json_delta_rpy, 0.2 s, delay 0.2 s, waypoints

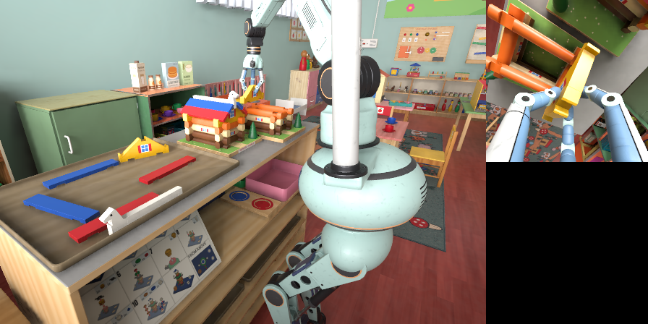R 456 -297 1008, 2 1 -100, 100 0 2, 28, tips 0 -19 147, 19 13 147, -19 13 147. Base. Camera -218 783 1197, 51 -76 -40, -83 -56 1

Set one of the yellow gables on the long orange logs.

{"arm": {"position": {"x": -1.7, "y": -1.1, "z": -18.0}, "rotation": {"roll": -0.3, "pitch": 0.0, "yaw": -0.2}, "grip": 0.09, "thumb": {"thumb_x": 0.0, "thumb_y": 18.2, "thumb_z": -9.1}, "index": {"index_x": -6.4, "index_y": -12.9, "index_z": -4.9}, "middle": {"middle_x": 6.2, "middle_y": -12.4, "middle_z": -4.8}}, "base": {"forward": 0.0, "left": -0.6, "turn_left": 0.0}}
